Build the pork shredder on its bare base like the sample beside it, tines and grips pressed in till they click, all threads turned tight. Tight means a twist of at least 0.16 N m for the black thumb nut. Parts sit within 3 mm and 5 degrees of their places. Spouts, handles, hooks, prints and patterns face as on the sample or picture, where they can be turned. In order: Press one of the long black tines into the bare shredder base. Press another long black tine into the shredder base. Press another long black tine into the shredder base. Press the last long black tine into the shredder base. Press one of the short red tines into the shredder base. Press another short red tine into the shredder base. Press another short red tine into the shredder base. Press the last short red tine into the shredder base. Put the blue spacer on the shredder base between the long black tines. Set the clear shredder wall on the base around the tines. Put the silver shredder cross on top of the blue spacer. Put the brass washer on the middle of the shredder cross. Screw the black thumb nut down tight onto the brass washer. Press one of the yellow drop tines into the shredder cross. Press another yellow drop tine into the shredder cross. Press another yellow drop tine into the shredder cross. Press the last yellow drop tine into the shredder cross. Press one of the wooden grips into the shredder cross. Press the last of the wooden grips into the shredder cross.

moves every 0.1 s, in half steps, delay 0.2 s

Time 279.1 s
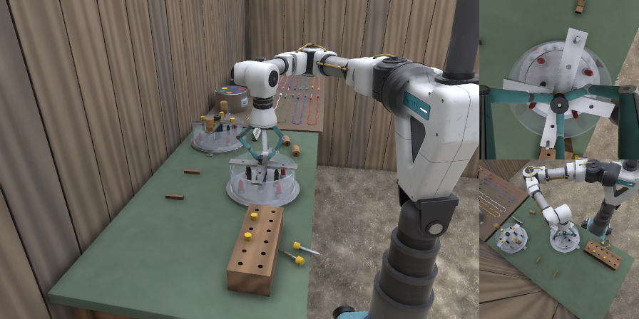C527 R517633503500600499586500449025t500482666i517507667m484512667e566564578

R502496496500530500500t500506497i486500494m509488493
R502496496500522500500
R502496496500516500500i485501494m508486493
R501496498500516500500
R501496498501514498500
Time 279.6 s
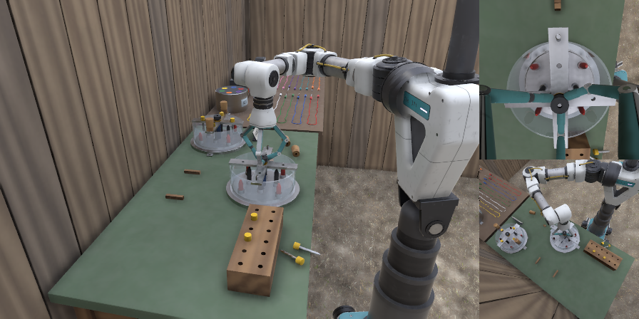C527 R517633503500600499570499429024t500483666i518506667m485513667e566564578

R502498496500500500500i485503494m507486493
hold
hold
hold
Ri485503494m507485493
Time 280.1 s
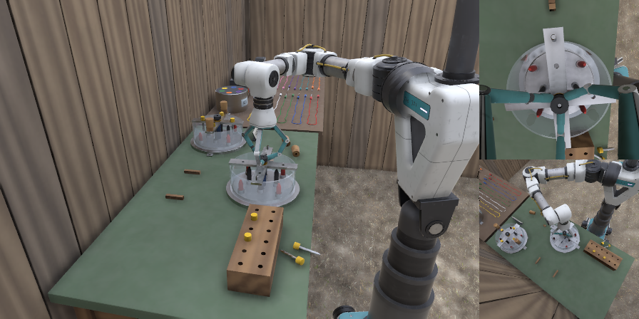C527 R517633503500600499568499427024t500483666i517506666m484512667e566564578

Ri487501495m508488494
R501496498t500503499i493501498m504493497
Rt500499500i500500501m501500500
Ri501501500m499500500
Rt500498500m498500500
Ri501502499
Rt500497500i502502500m497501500
Rt500492500i506507500m492502500
Rm494501500
Rt500495501
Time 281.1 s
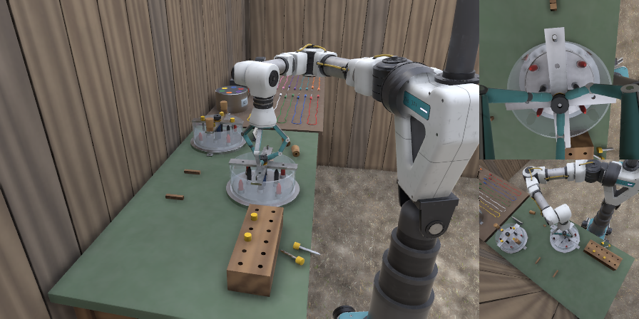C527 R517633503500600499568499427036t500476667i522509667m479515667e566564578

Ri500501501
R504488497
R504476497m500499500
R502454496i500501500
R502436496
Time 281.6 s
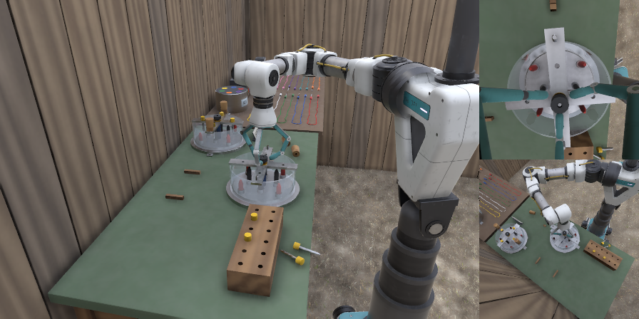C527 R517632503500600499568499427044t500471668i525514668m476515667e566564578

R501434498
R503444499
R503462499
hold
hold
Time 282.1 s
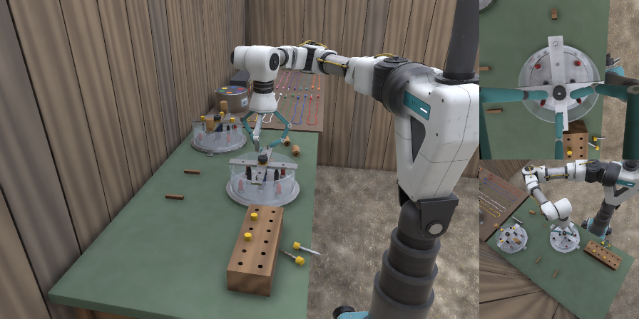C527 R517620503500600499568499427044t500471668i525514668m476514667e565562577

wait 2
Rt500496505i503501505m497502505
Rt500480519i516509519m484509519
Rt500456529i537521529m463522529
Rt500445523i546527524m454527524
Rt500464510i537521510m463521510
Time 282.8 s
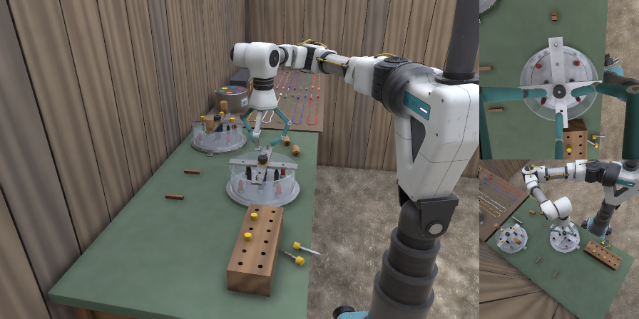C527 R517619503500600499568499427059t500463677i531518677m469518676e565561577

Rt500483501i519511501m480511501
Rt500493500m493504500
Rt500495500
Rt500499500i499500500m501499500
R504496497t500508500i494497500m506496500
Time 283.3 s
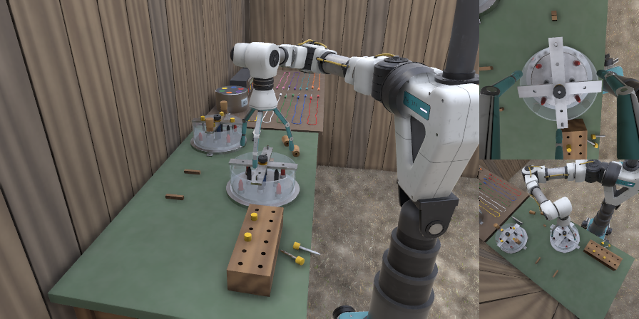C527 R517619503500600499568499427175t500406700i583548699m417548699e565561577

R502492496t500512500i489494500m510494500
R502490496t500511500i490494500m510494500
R502486496t500511500i490494500m510494500
R503486495t500511500i490494500m510495500
R502484492t500511500i490494500m510495500
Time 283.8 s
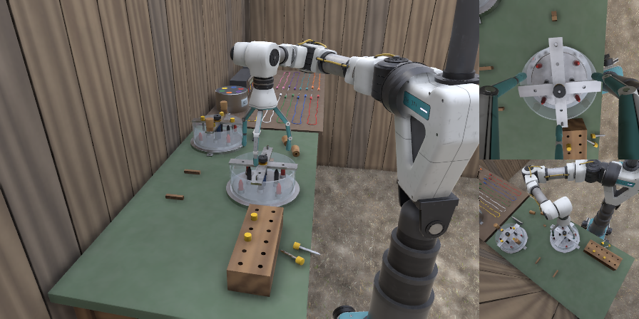C527 R517618503500600499568499427148t500420700i570540700m430540700e565561577

R501488487500498500500t500511500i490494500m510494500
R499490484t500511500i490494500m510494500
R499494479t500511500i489494500m510494500
R498498475502498501500t500511500i489494500m510494500
R499500473t500511500i489494500m510494500
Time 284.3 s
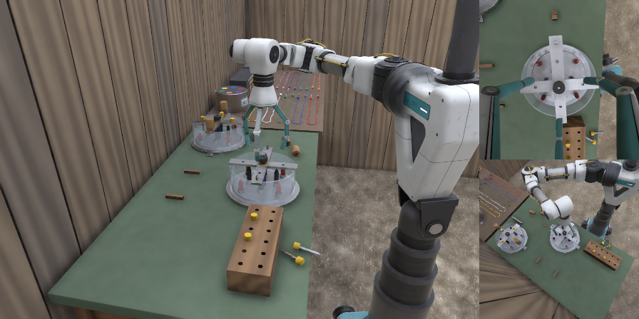C527 R517616501500600499569499428109t500439700i552530699m447531700e562560576

R499502469t500511500i490494500m510494500
R498502466500498500500t500512500i490494500m510494500
R497502463500496500500t500512500i490494500m510494500
R496502461t500512500i490494500m510494500e474496484
R497502459500496500500t500512500i490494500m511494500
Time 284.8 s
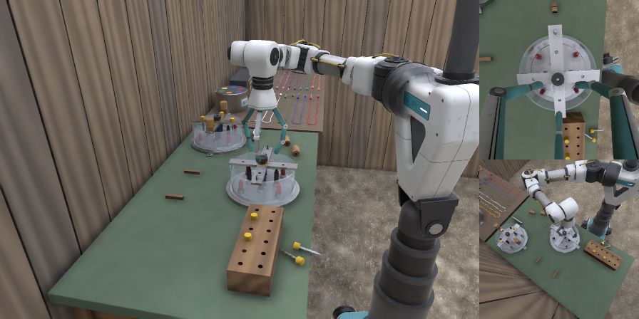C527 R516616495500600499570500429071t500458700i536521699m463521700e555561572

R498502457t500513500i490494500m511494500
R496504456500496500500t500513500i490494500m511494500
R496504456t500502499i498499499m502499499
R495504458500496500500t500507498i492495498m508495498
R496504456t500503500i498499500m503498500
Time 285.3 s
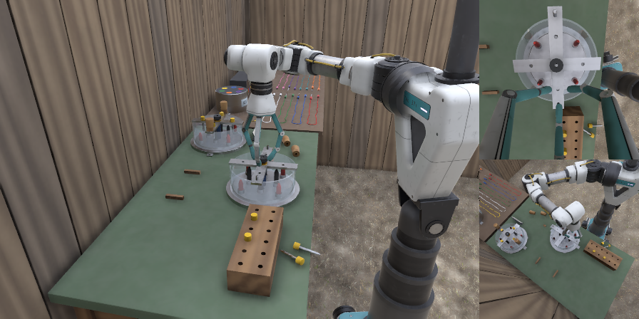C527 R515617487500600500572500430036t500477700i521512699m478513700e549560568

R496504456500496500500i498499501
R496502456t500501500i498499500m502499500
R495502458499496502500t500509497i488493496m511494496
R497502459t500502499i498499499m502499499
R497504459500496500500t500506498i494496498m507496498
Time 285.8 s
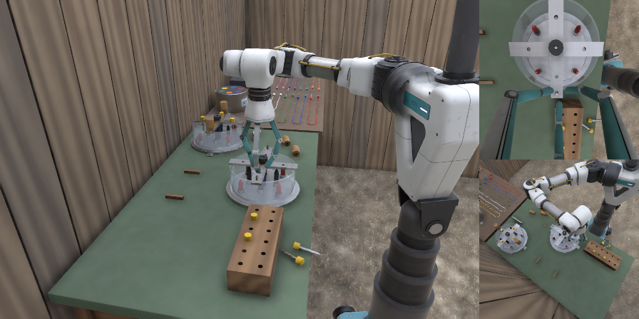C527 R513619477500600500574500432021t500483698i514508698m485508698e540561560

R498504457t500495502i506503503m495503503
R496504456500496500500t500495502
R496504456
R496502456500496500500
R495504458
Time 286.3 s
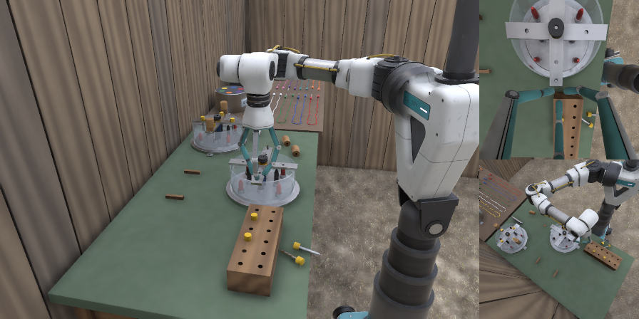C527 R512620468500600500576500434026t500480699i517509700m484509700e533561553

R497504459502496501500e478496472
R498504457
R498502457499496502500
R496502456
R495504458500496500500
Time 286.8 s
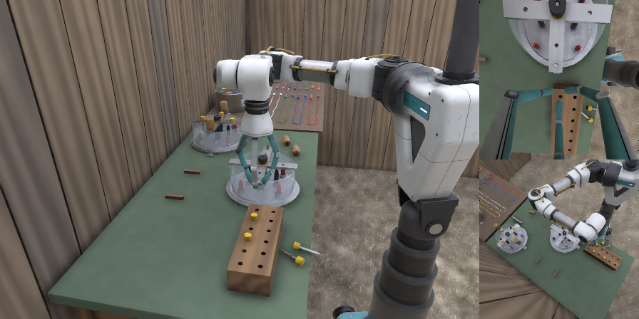C527 R511621459500600500577500436026t500480699i517509700m483510700e527561545

R495504458
R495504458500496500500
R497502459
R497502463
R498502466500498500500
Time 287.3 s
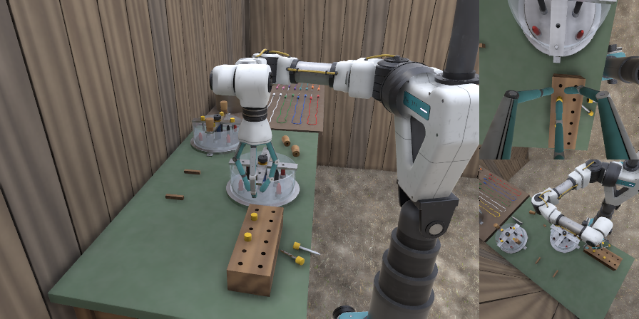C527 R509622451500600500579500438026t500480699i517509700m483510700e523561538

R499504469
R499504473500496500500
R499506478
R499508482
R500510487
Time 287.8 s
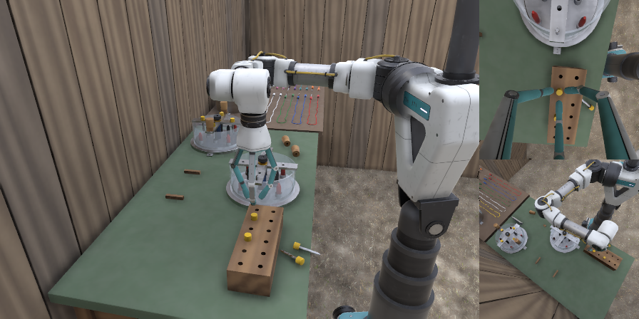C527 R508624444500600500580500440026t500480699i517509700m483510700e519562532

R501512489
R501512494
R502510496
R504508497
hold
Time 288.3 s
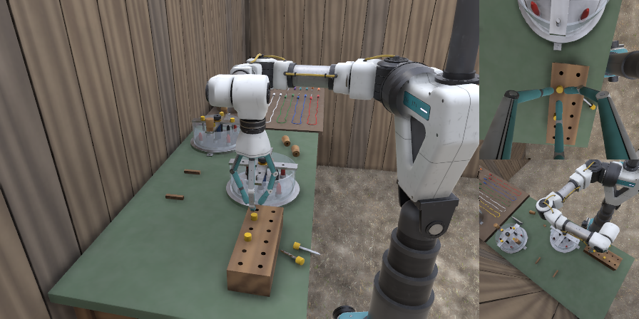C527 R508626442500600500580500440026t500480699i517509700m483510700e518563529

hold
hold
R503510499
R503522499
R503530499
R501530498501500503500
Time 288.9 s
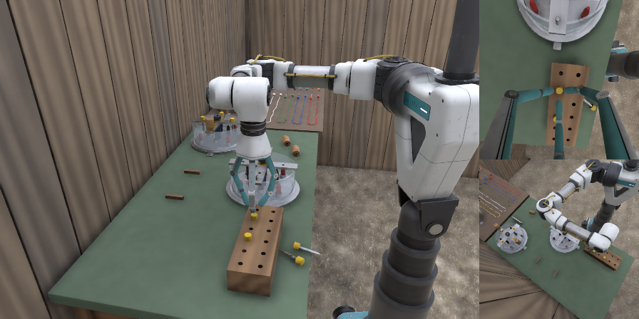C527 R508628442500600500580500440026t500480699i517509700m483510700e518564529

R501526498
R503520499
R503512499
hold
hold
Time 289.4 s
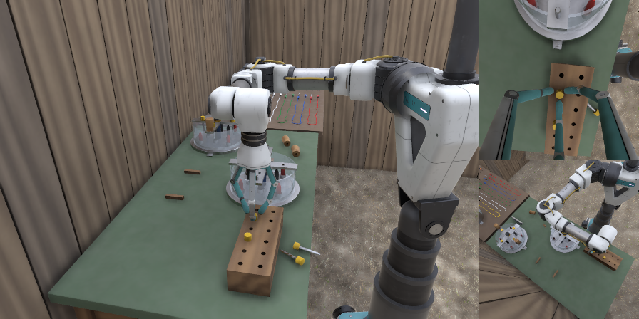C527 R508634442499600500580501440026t500480699i517509700m483510700e518567530

Rt500503500i497499500m503498500
Rt500505500i495498500m505497500
Rt500505500i495498500
Rt500505500i496497500m505497500
Rt500505500i495497500m505497500
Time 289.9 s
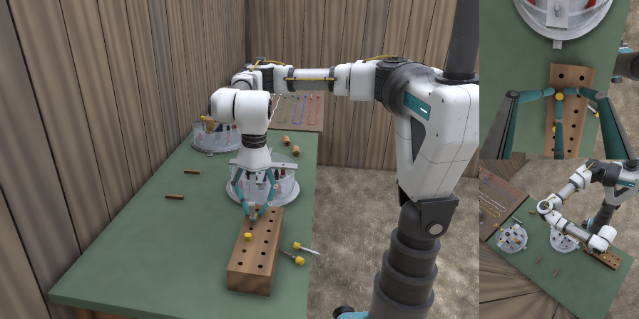C527 R508635442499600500580501440018t500484699i513508700m487507700e519568530

Rt500501500i499499500m502499500
Rt500505498i493496497m507496497
Rt500509496i487493494m513493494
Rt500512495i483491492m517491492
Ri484491493
hold
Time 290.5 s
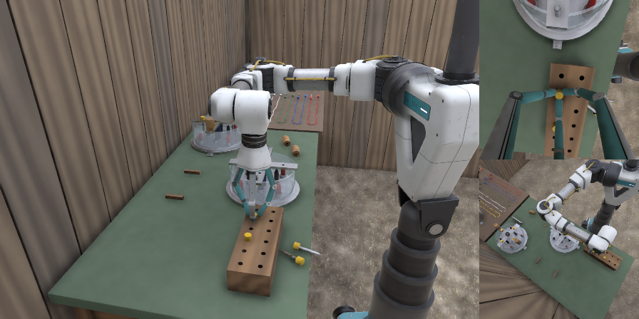C527 R508635442499600500580501440013t500487699i512507700m489506700e519568530

hold
R501482498
R501464498
R502436496
R503416499
R505412504
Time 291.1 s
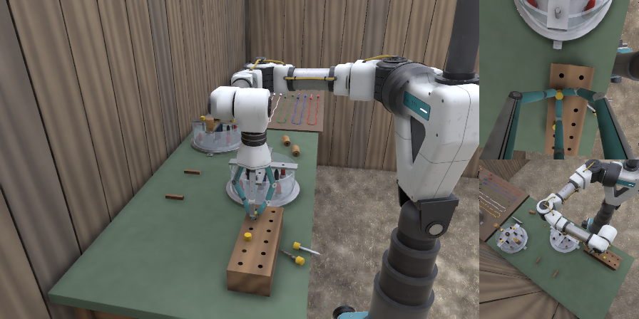C527 R508631442499600500580501440012t500488699i511506699m489506699e518565530

R503418517501500498500
R507434543
R509448570e535478571
R514454597e552480592
R516456609498500499500
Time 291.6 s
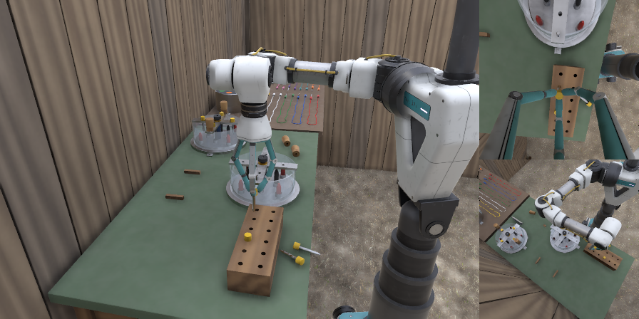C527 R508615447500600500580500440012t500488699i511506699m489506699e521558535

R516454613
R516456613
R515458611
R516462602
R513476586i484492494m516491493
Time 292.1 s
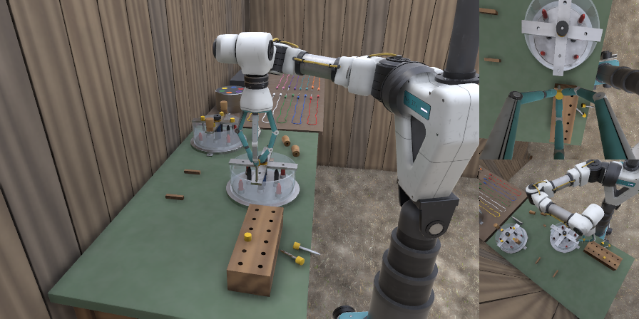C527 R511605471500600499580499440012t500488699i511506699m489506699e536555556

R510494564501500498500
R506514538
R505524518
R503520504
hold
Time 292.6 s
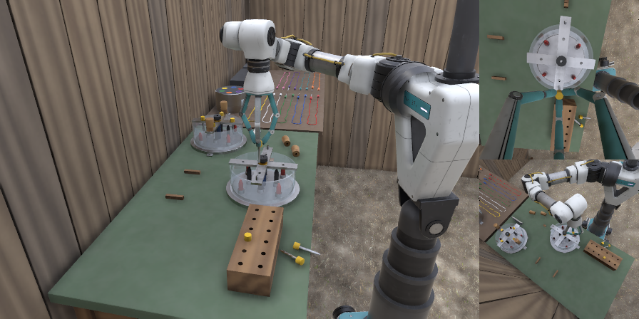C527 R514603487501600499580498440012t500488698i511507699m489506699e547556566

hold
hold
R504510497
R504520497
R504528497501500498500
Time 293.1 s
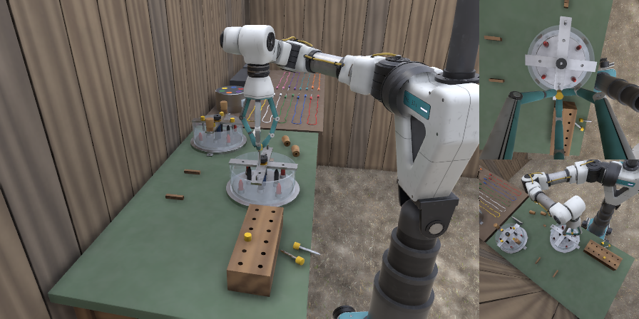C527 R514606487501600499580498440012t500488698i511507699m489506699e547557566

R502524496
R502520496
R502514496
R503512499
R503508499
